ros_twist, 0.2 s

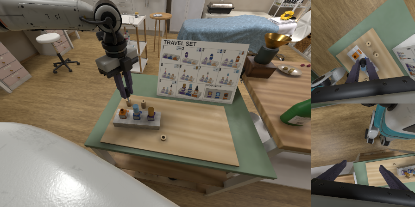R 298 -224 348, 0 0 -100, 0 100 0, 128. L 410 304 167, 0 0 -100, 98 -19 1, 25. Base. Head 27 48. Camera 140 36 506, 60 30 -74, 45 -89 0

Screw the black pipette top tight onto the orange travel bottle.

right_twist: {linear: {x: 0.000, y: 0.000, z: 0.000}, angular: {x: 0.00, y: 0.00, z: 0.00}}
right_gripper: {position: 0.128}
left_twist: {linear: {x: -0.111, y: 0.036, z: 0.016}, angular: {x: -0.01, y: 0.01, z: 1.74}}
left_gripper: {position: 0.000}
cmd_vel: {linear: {x: 0.000, y: 0.000}, angular: {z: 0.00}}
head: {pan: 0.00, tilt: 0.00}
